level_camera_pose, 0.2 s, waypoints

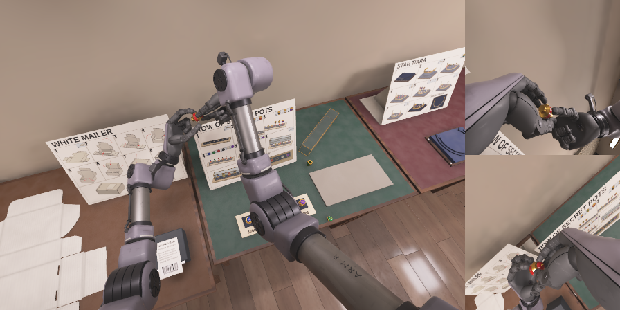R -93 498 427, -85 49 -21, 30 77 56, 11, tips 15 33 124, 22 60 125, 5 58 124, -12 43 56, -28 40 51. L -118 511 418, 86 -43 27, 41 28 -87, 33, tips 15 -23 124, 23 -71 125, 5 -71 125, -11 -41 66, -27 -38 59. Base. Head -17 60. Camera 877, 0 87 50, 100 0 0
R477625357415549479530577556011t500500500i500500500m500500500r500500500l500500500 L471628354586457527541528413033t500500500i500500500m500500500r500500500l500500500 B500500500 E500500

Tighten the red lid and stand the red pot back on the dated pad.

R477625357415549480520564574000t503519493i499489496m500491496r500499501 L471628354586458527535511407035t500501500i500499500m500499500
